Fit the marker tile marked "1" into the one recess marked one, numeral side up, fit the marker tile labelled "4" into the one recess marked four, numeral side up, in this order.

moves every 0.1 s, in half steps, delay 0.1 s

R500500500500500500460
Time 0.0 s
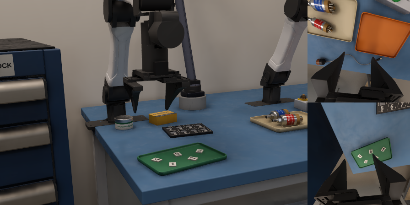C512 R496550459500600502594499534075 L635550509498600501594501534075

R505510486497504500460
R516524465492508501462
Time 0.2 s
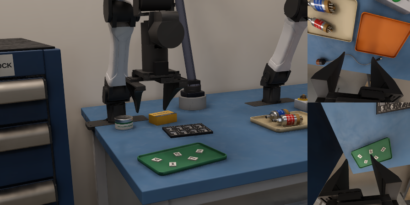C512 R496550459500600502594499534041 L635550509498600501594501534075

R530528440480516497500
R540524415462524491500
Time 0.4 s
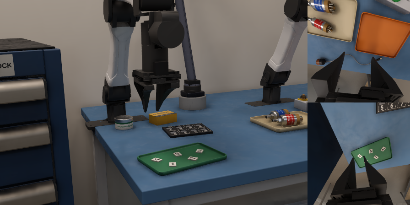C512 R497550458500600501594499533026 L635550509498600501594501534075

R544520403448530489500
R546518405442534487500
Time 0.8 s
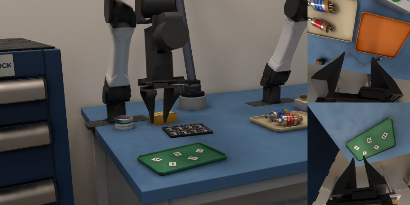C512 R501555448503599485598501522026 L635550509498600501594501534075

R536514422442534484500
R536518425444532486500
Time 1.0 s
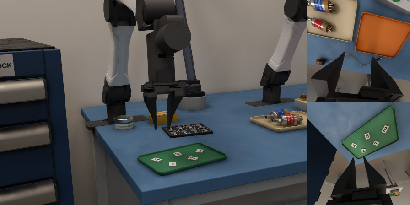C512 R503558445503597475599501515026 L635550509498600501594501534075

R533534435452528487500
R532556447464524491500
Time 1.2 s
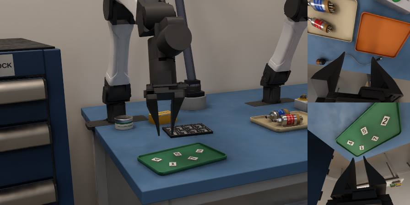C512 R505561442503594465600499508026 L635550509498600501594501534075

R525560459476516495500
R519554471485510496500
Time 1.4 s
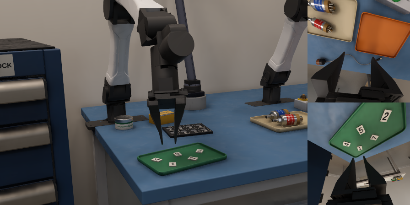C512 R506565439503591459600498504026 L635550509498600501594501534075

R513538480
R508520486496502499500
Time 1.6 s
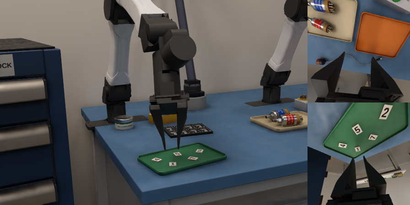C512 R508567437503589455600497502026 L635550509498600501594501534075

R505508494
R505502494
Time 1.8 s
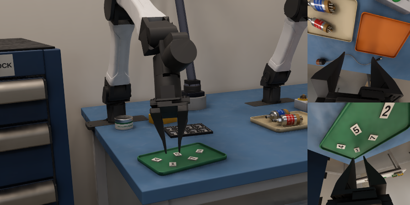C512 R508569437503589455600497501026 L635550509498600501594501534075

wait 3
R504514491
R506526489500500500500
R502538494506500502500
R499550502509500504500
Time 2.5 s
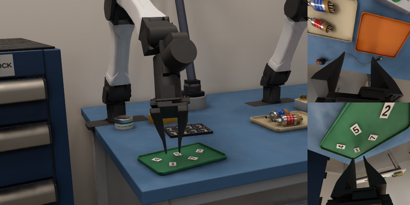C512 R508569436503589455600497501026 L635550509498600501594501534075

R497552508512500507500
R497546508511500506500
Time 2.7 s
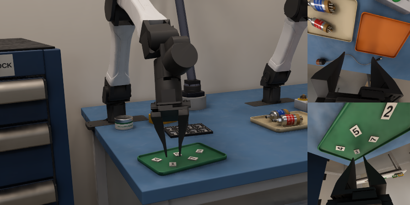C512 R508572437502590457600498501026 L635550509498600501594501534075

R498534506
R498526503
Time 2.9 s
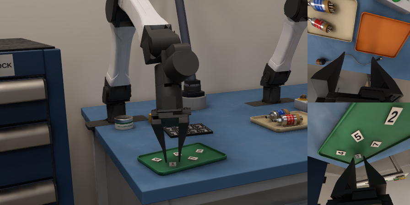C512 R508575437501591459600499501026 L635550509498600501594501534075

hold
R499522502503500502487
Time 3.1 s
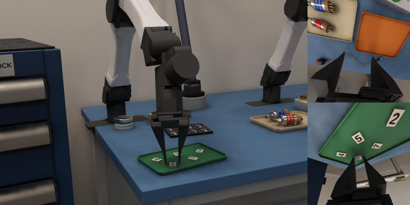C512 R508575437501591459600499501026 L635550509498600501594501534075

hold
R500522503
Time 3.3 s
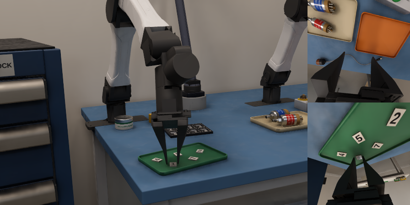C512 R508575437501591459600499501014 L635550509498600501594501534075

R500522503504500501497
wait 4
R498492513503502502500
R497464530502502501500
R504448562498498499500
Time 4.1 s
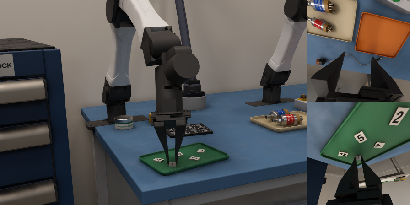C512 R508575437501591459600499501014 L635550509498600501594501534075

R511438600496492495500
R513442634493486492500
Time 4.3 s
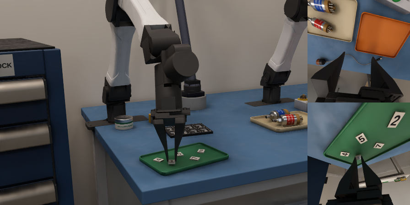C512 R507573440501591459600499501014 L635550509498600501594501534075

R509460653494482495500
R500482662497480498500
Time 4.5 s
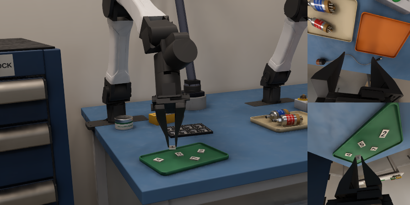C512 R508567453505590457600497507014 L635550509498600501594501534075

R493500661498482499500
R488506660499482502500
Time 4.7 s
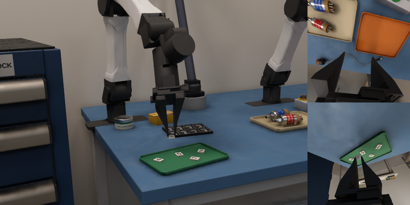C512 R508567463507590458599497511014 L635550509498600501594501534075

R487508659499484502500
R490512654497486500500
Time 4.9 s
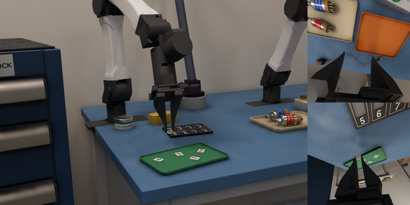C512 R507567475510591459598497517014 L635550509498600501594501534075

R491518650499490502500
R490524634499494502500
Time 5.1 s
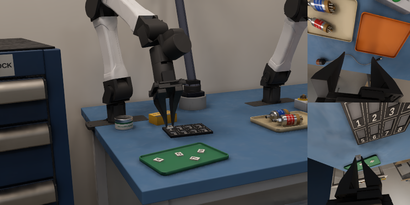C512 R508568489515589458597496525014 L635550509498600501594501534075

R488528613500498503500
R491526583499502502500
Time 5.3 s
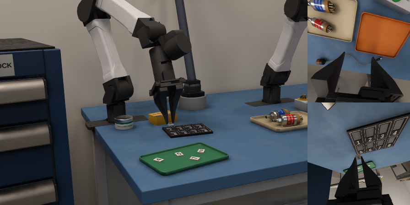C512 R508569497516589458596496528014 L635550509498600501594501534075

R495522554497502500500
R497514530498502499500
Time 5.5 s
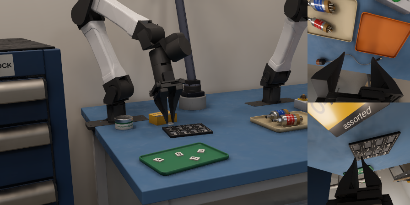C512 R508571503517589459595496530014 L635550509498600501594501534075

R499506514500502500500
R499502504
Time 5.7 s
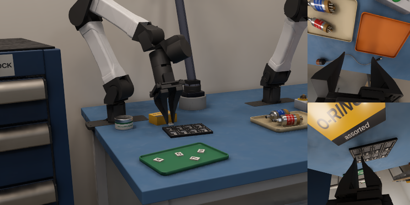C512 R509572506518589459595495530014 L635550509498600501594501534075

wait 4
R496504502500500503500
R495508504502500504500
R493512502504500505500
R492516504504500508500
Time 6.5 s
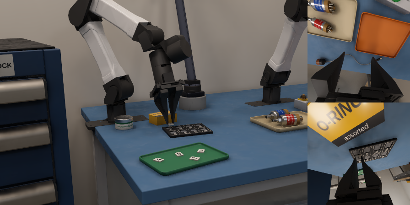C512 R509572506518589459595495530014 L635550509498600501594501534075

R492518504506500509500
R494516505
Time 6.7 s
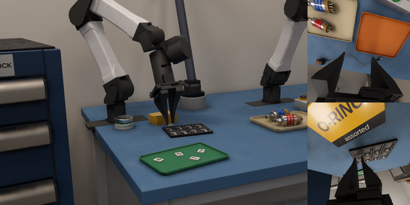C512 R508572506516590460595496530014 L635550509498600501594501534075

R495512504504500505500
hold
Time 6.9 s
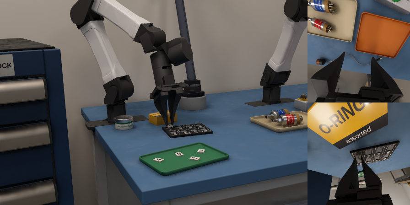C512 R508573506515591461595498530014 L635550509498600501594501534075

R497504500
R500502500500500500500
hold
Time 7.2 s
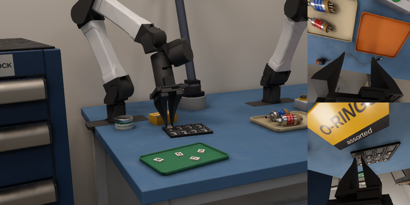C512 R508574506514591461595498530014 L635550509498600501594501534075

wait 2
R497504500502500501500
R496508502502500504500
hold
R496508502
R498504499
